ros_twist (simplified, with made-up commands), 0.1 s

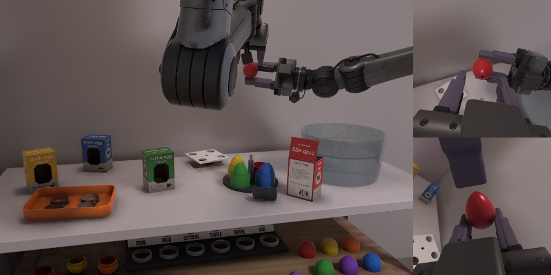R 517 45 277, 45 89 9, 48 -32 81, 39. L 460 70 323, 75 -31 -59, -44 -89 -9, 52. Base. Camera -522 402 371, 95 -21 -25, -21 -98 0

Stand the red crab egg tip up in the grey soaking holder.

right_twist: {linear: {x: 0.000, y: 0.000, z: 0.000}, angular: {x: 0.00, y: 0.00, z: 0.00}}
right_gripper: {position: 0.000}
left_twist: {linear: {x: -0.002, y: -0.004, z: 0.003}, angular: {x: 0.00, y: 0.00, z: 0.00}}
left_gripper: {position: 0.052}
cmd_vel: {linear: {x: 0.000, y: 0.000}, angular: {z: 0.00}}
